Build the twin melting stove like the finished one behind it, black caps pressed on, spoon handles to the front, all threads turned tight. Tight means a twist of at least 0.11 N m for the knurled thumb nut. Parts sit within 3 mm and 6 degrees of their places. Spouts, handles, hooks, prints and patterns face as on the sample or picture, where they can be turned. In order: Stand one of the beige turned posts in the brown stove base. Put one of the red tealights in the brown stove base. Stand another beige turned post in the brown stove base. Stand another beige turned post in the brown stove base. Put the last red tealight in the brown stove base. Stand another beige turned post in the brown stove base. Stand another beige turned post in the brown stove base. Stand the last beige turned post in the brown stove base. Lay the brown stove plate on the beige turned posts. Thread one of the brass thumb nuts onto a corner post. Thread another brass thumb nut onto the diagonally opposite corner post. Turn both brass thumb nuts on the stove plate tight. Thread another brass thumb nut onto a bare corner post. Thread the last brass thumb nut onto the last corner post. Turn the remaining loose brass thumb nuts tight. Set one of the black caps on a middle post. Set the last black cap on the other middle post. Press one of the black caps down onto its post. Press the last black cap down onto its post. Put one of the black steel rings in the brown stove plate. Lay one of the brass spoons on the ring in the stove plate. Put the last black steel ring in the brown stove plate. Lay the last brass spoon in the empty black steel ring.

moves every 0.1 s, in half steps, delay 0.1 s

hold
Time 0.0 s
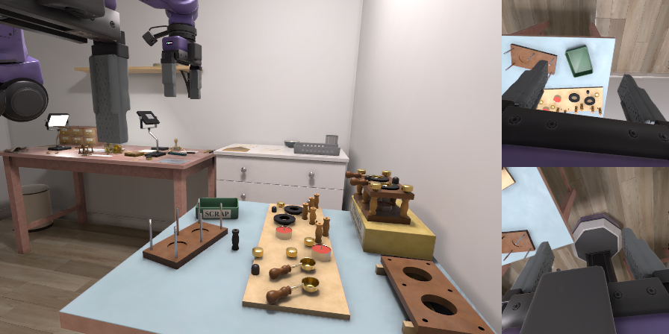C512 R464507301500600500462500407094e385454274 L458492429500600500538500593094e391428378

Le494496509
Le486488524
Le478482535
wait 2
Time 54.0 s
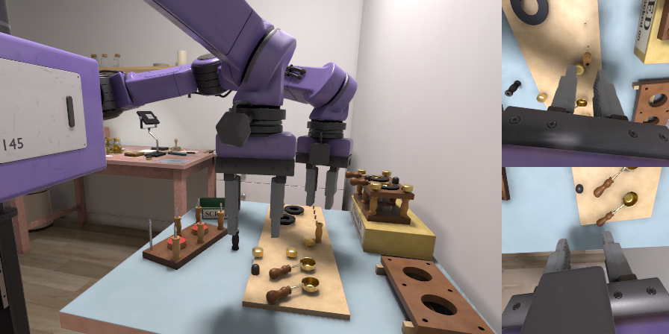C512 R503540337500600500600500491045e450462276 L536546379499600500589501454026e475477436

L500508500
hold
L500502500
hold
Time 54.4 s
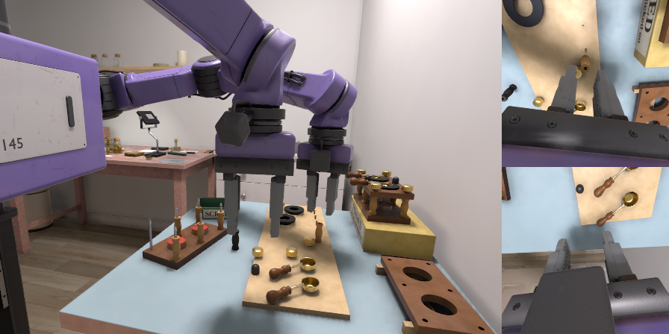C512 R503540337500600500600500491045e450462276 L536548379500600500589500454026e475478435

L500514500
L500540500500502500500
L498558499
L500562500
L500546500
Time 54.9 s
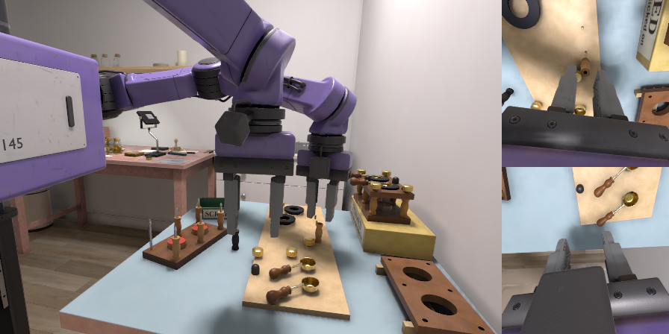C512 R503540337500600500600500491045e450462276 L536551379500600500589500454026e476480435

L500528500
hold
hold
L500500500500500500482
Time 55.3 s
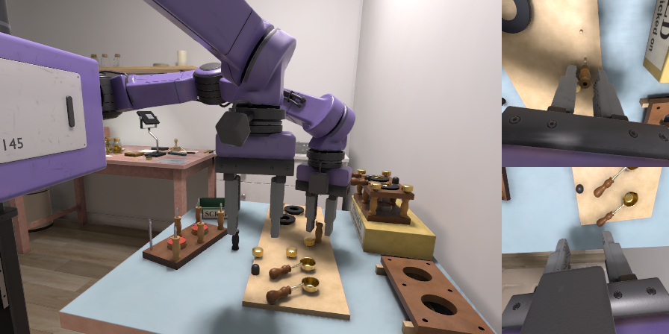C512 R503540337500600500600500491045e450462276 L536558378500600500589500454026e476483434

hold
hold
hold
L500486500
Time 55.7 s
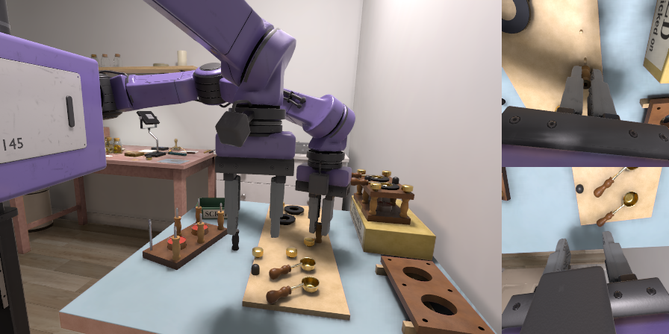C512 R503540337500600500600500491045e450462276 L536558378500600500589500454013e476483434

L500462500e496486507
L496430500e495472511
L489400499e491456513
L468390493
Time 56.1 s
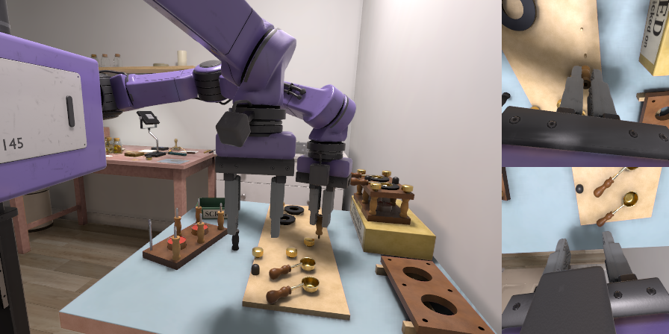C512 R503540337500600500600500491045e450461276 L536552379500600500589500454013e476481435

L437402488
L405430484
L380460480e475446550
L369482479e475456546
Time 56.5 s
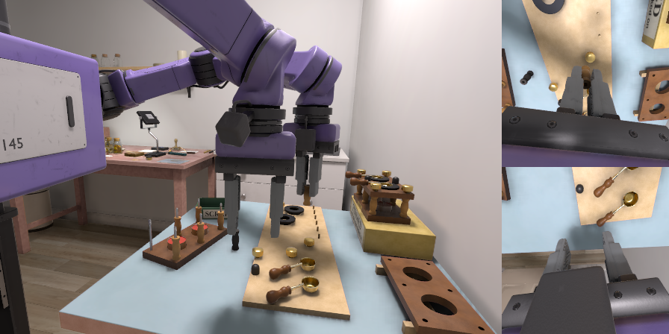C512 R503540337500600500600500491045e450462276 L526537377501600500589499454013e473471439

L364496477e477462538
L362500476e476462530
L361502475e478464522
L361502477e479466516
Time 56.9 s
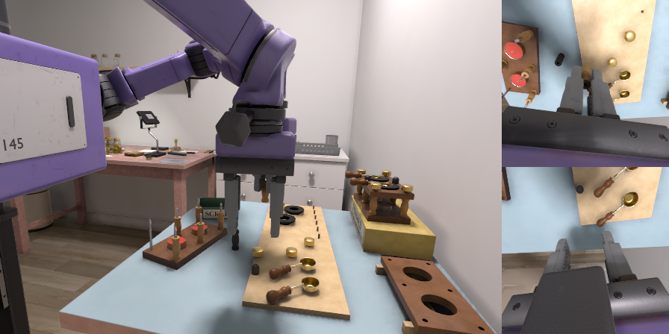C512 R503540337500600500600500491045e450462276 L508536373501600500589499454013e469464446

L361502477e480468508
L361502477e482466500
L361502477e484468492
L362500476e483466485
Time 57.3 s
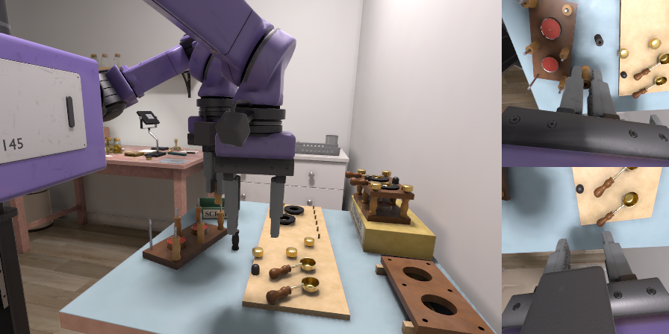C512 R503540337500600500600500491045e450462276 L484536369501600500589499454013e466459448

L367500476e484466479
L380502480e486468475
L401502484e488474474
L431502490
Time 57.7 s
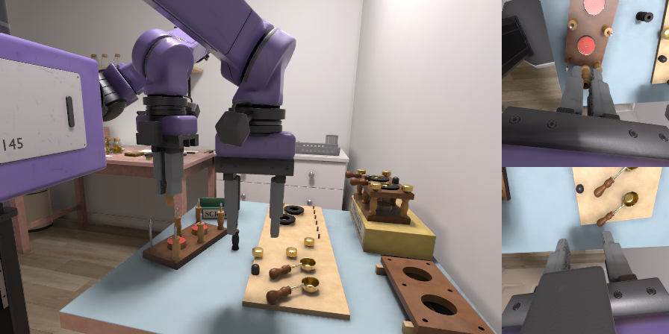C512 R503540337500600500600500491045e450462276 L466536366501600500589499454013e463453445

L461502494
hold
hold
hold
